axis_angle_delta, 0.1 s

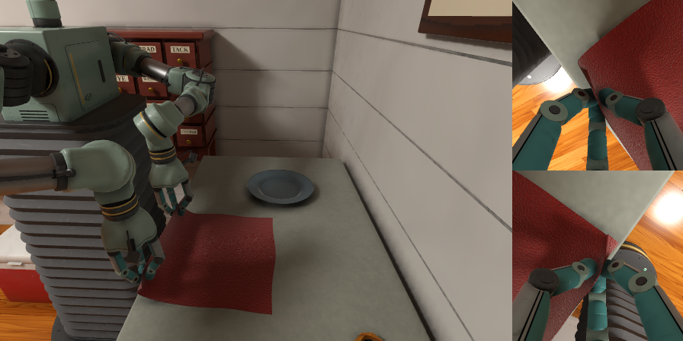R 347 -404 47, 8 0 -100, -100 0 -8, 0, tips 0 -10 148, 5 4 149, -4 2 148. L 353 -191 46, 7 0 -100, 100 -1 7, 0, tips 0 9 148, 5 -2 148, -4 -3 148. Camera 584 -812 500, -3 88 -47, 100 4 1

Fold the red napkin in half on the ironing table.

right position: 1.0 0.2 5.2; rotation: -0.11 0.97 -0.21 2.2; gripper: 4.4; thumb: 0.0 3.0 -2.1; index: -3.6 -2.1 -3.5; middle: 3.4 -1.9 -3.3
left position: 0.9 0.0 5.2; rotation: 0.02 0.98 -0.20 2.4; gripper: 4.4; thumb: 0.0 -3.1 -2.2; index: -3.5 1.9 -3.4; middle: 3.4 2.0 -3.3
